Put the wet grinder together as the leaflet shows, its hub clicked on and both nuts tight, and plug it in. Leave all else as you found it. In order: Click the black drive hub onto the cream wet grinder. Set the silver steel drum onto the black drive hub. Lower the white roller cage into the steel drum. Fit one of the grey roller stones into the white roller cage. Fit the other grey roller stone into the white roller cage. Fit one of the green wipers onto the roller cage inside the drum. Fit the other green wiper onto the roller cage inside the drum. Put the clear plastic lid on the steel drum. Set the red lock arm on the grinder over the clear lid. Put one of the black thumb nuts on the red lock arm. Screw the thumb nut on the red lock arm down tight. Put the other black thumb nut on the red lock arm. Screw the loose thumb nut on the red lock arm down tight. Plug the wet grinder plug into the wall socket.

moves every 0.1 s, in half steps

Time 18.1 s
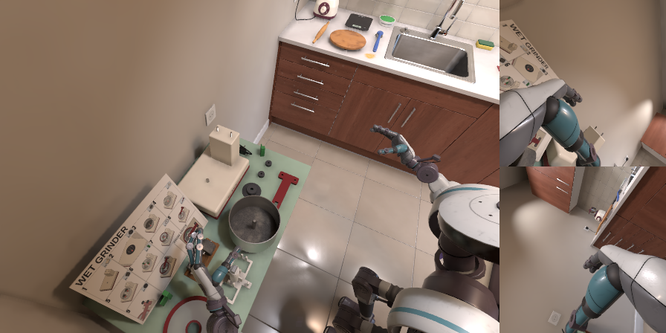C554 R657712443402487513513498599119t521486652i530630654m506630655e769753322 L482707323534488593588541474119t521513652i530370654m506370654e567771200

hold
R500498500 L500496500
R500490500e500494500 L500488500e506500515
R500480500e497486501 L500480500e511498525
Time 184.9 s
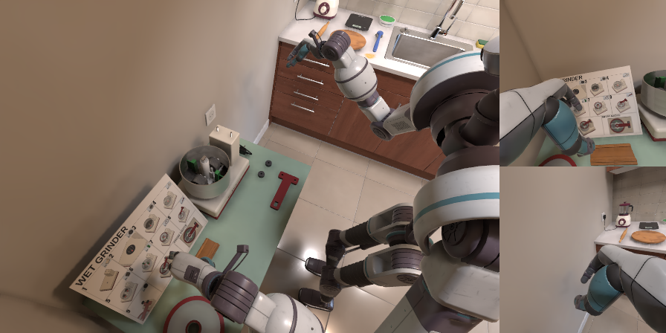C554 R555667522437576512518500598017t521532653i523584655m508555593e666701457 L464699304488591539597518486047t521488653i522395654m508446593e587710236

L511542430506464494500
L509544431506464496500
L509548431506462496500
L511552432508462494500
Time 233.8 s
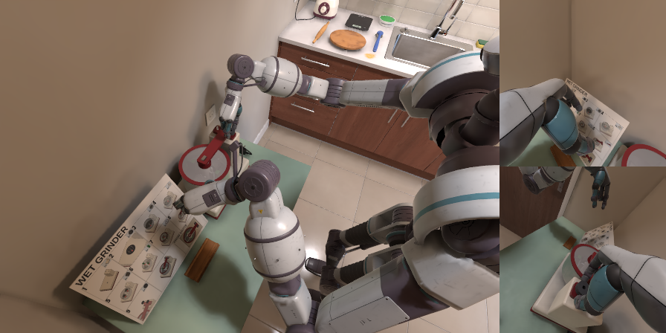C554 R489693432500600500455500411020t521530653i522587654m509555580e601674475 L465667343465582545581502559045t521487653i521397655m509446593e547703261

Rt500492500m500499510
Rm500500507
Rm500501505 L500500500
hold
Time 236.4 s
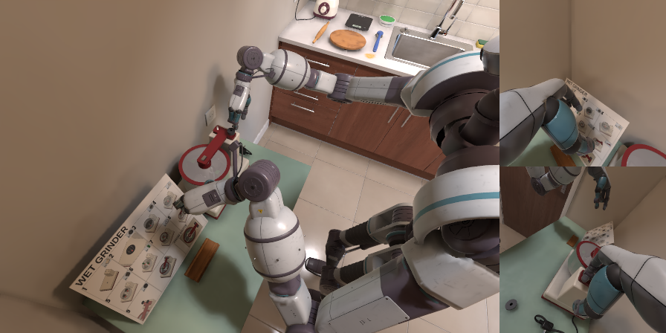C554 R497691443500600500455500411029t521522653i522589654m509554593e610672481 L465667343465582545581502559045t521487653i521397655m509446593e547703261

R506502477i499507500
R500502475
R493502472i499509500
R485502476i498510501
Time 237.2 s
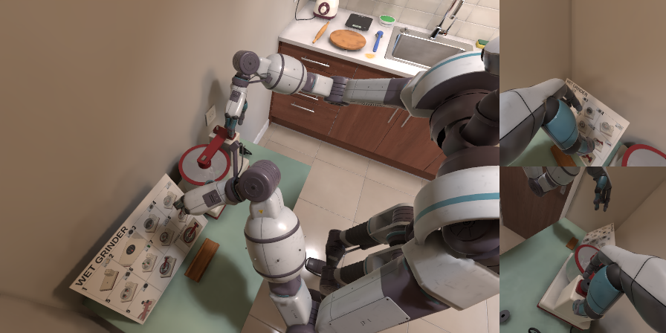C554 R493691436500600500455500411034t521522653i521600655m509554593e605673478 L465667343464582545581502559045t521487653i521397655m509446593e547703261

R474502508i498500500
R479500512i499497500
R484500516i499496500
R488498521i500494499
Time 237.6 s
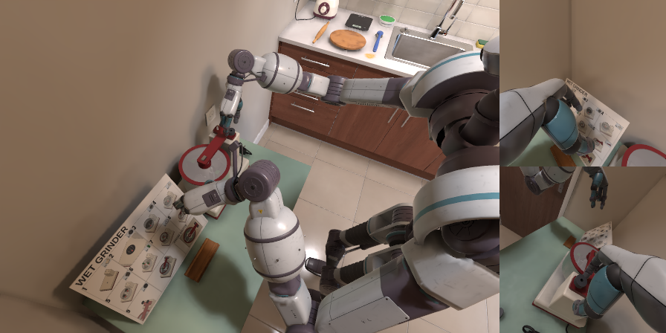C554 R489691438500600500455500411035t521522653i521600655m509554593e601672477 L465667343464582545581502559045t521487653i521397655m509446593e547703261

R494500523i500493499
R500500525i500492499
R506500525i500490499
R515500524i501489499
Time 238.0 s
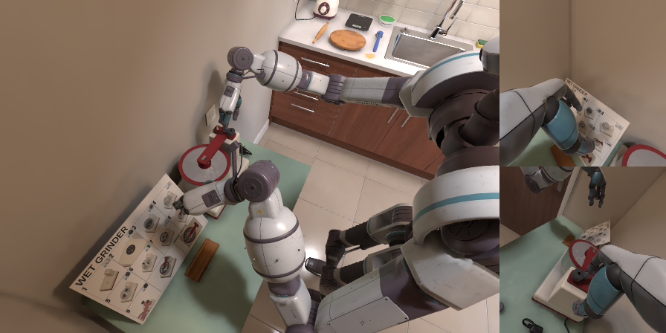C554 R488691443500600500454500411034t521522653i521600655m509554593e601671478 L464668343465582545581502559045t521487653i521397655m509446593e547703261

R521500518i501488499
R528500512i501487499
R530500504
R528502497i500497500
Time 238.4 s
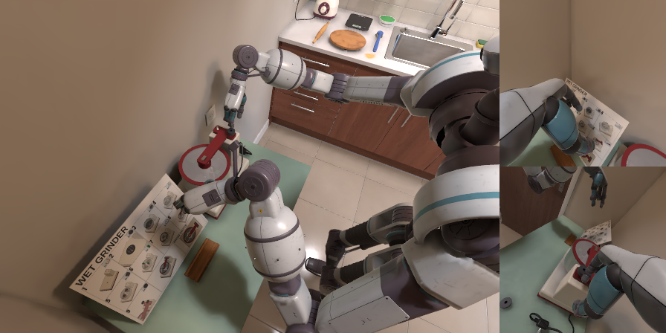C554 R493691446500600500454500411028t521522653i522587654m509554593e606671480 L465667343465582545581502559045t521487653i521397655m509446593e547703261

R523502493i499502501
R519500487i499505501
R515500486i499506500
R511502480i499506500
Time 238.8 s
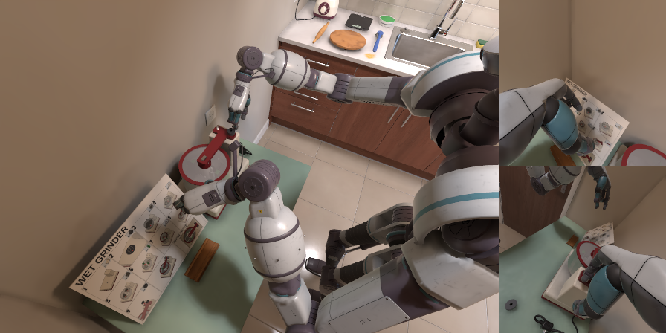C554 R497691443500600500455500411029t521522653i522589654m509554593e610672481 L465667343465582545581502559045t521487653i521397655m509446593e547703261

R508502477i499507500
R501502473i499508501
R492502474i499509501
R485502476i498510501
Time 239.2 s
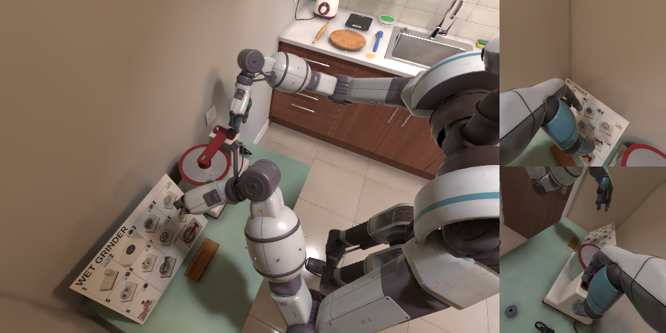C554 R498691438500600500455500411030t521522653i523591655m509554593e610673480 L465667343464582545581502559045t521487653i521397655m509446593e547703261

R479502482i498509500
R475502487i498508500
R477500494
R485500499i498502500
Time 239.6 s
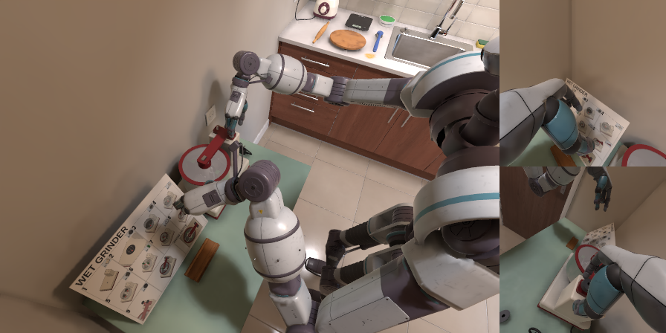C554 R494691435500600500455500411034t521522653i521599655m509554593e605673478 L465667343464582545581502559045t521487653i521397655m509446593e547703261

R493500502i498499500
Ri499497500
Ri499495500
Ri500494500
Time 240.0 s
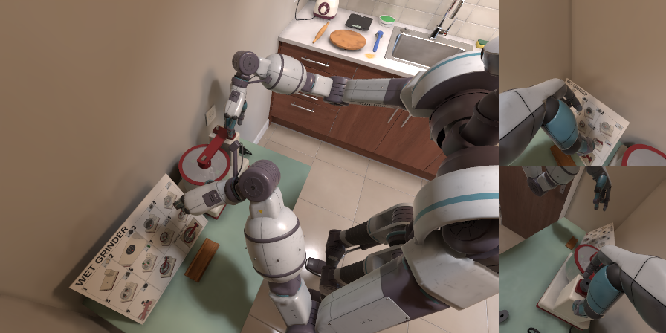C554 R493691436500600500455500411034t521522653i521600655m509554593e605673478 L465667343464582545581502559045t521487653i521397655m509446593e547703261

R496502501i500493500
R488502504i500492499
R482500509i500492499
R480500516i500492499
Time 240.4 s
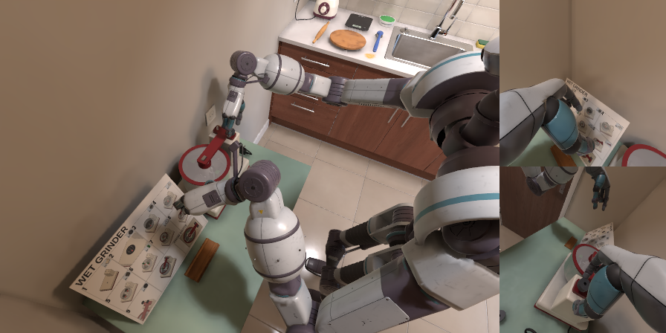C554 R491691436500600500455500411033t521522653i521597655m509554593e603673477 L465667343464582545581502559045t521487653i521397655m509446593e547703261

R482500521
R487500527i500491499
R495500528i500490499
R503500528i501489499
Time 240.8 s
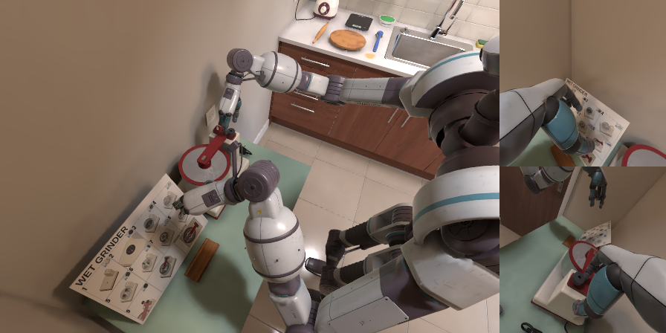C554 R488691440500600500455500411034t521522653i521598655m509554593e601672477 L464667343465582545581502559045t521487653i521397655m509446593e547703261

R510500527i501488499
R517500525i501487499
R523500519i501487499
R528500512i501490499
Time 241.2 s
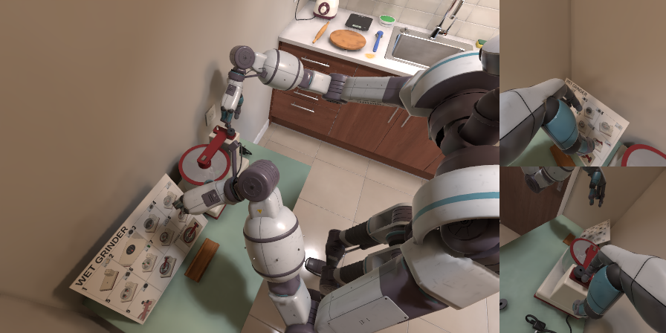C554 R490691445500600500454500411028t521522653i522586654m509554593e604671479 L465668343465582545581502559045t521487653i521397655m509446593e547703261

R528500505
R525500500i499502500
R521500494i499507501
R519502487i499508501
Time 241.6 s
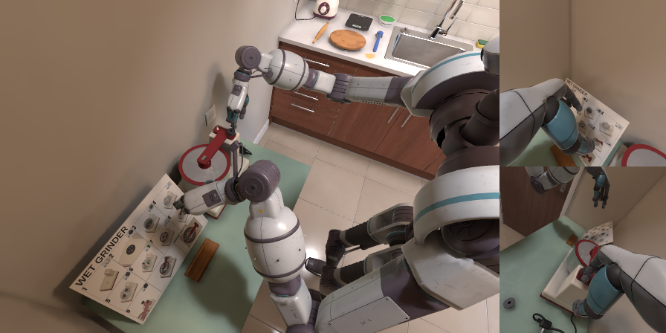C554 R496691444500600500455500411028t521522653i522588654m509554593e608671480 L465667343465582545581502559045t521487653i521397655m509446593e547703261

R516502484
R513502479i499506500
R508502477i499507500
R500500475i499507500
